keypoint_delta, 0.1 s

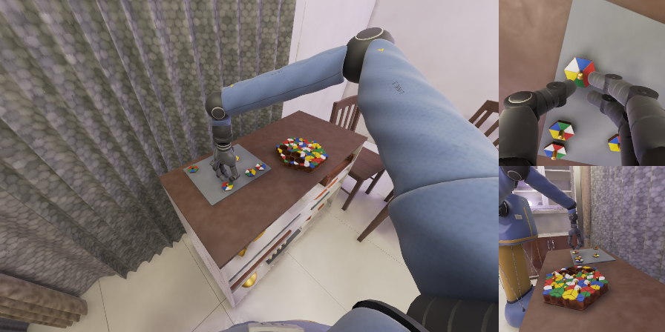R -105 594 569, -1 100 0, -81 -1 59, 15, tips 0 -20 177, 15 18 178, -15 18 178. Base. Head -10 42. Camera 662, 0 67 74, 100 0 0

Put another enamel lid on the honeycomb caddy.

R501507499t500500500i500500500m500500500 B500500500
